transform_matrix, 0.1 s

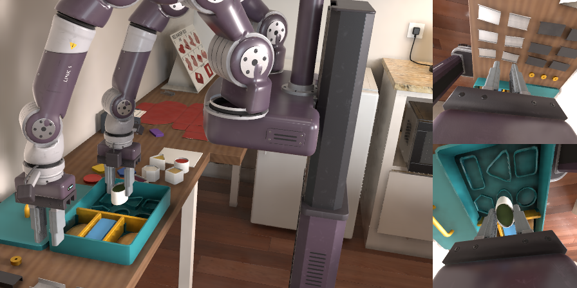R 353 95 89, 0 -1 -100, -100 0 0, 37. L 361 424 147, -1 0 -100, 100 -1 -1, 24. Base. Camera -76 1163 669, 16 -92 -37, -98 -20 6
right matrix: 0.000 -1.000 -0.004 0.353 -1.000 0.000 -0.009 0.095 0.009 0.004 -1.000 0.089; gripper: 0.037
left matrix: 0.011 1.000 -0.008 0.361 1.000 -0.011 0.002 0.424 0.002 -0.008 -1.000 0.147; gripper: 0.024
base: 0.000 0.000 0.000

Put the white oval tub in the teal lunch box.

right matrix: -0.003 -1.000 -0.001 0.353 -1.000 0.003 -0.004 0.095 0.004 0.001 -1.000 0.084; gripper: 0.027
left matrix: 0.011 1.000 -0.008 0.360 1.000 -0.011 0.002 0.424 0.002 -0.008 -1.000 0.147
